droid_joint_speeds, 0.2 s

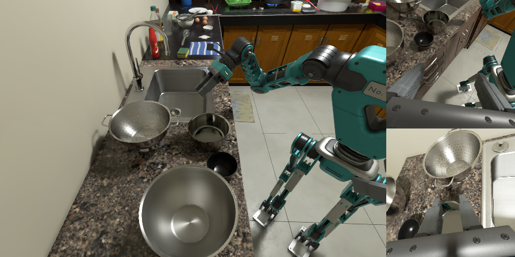R joints -19 43 62 136 -124 91 29, 334 -505 205, 75 -24 -62, -46 -86 -22, 32. L joints 80 44 -58 111 123 -75 140, 367 36 280, -20 -75 -63, -96 29 -4, 94. Torso joints 223. Camera 773 -52 639, -46 -53 -71, -74 68 -3

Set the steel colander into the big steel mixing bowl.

[0.13, 0.10, -0.35, -0.21, -0.45, 0.02, 0.66, 0.66, 0.00, 0.00, 0.00, 0.00, 0.00, 0.00, 0.00, 0.00, 0.000]
